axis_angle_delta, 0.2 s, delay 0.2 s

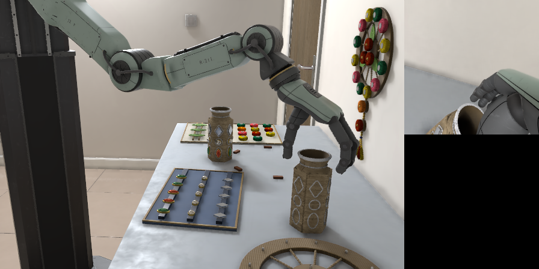R 751 406 161, 0 0 -100, 89 46 0, 98, tips 20 -2 149, 27 114 150, 5 115 150, -16 116 145. Camera 1261 -188 431, -82 50 -29, 52 85 1

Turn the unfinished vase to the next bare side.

position: -0.1 0.0 -2.7; rotation: 0.56 -0.80 -0.19 0.1; gripper: 8.6; thumb: -0.1 0.7 0.0; index: 0.0 -0.5 0.0; middle: 0.0 -0.7 0.0; ring: 0.0 -0.7 0.0
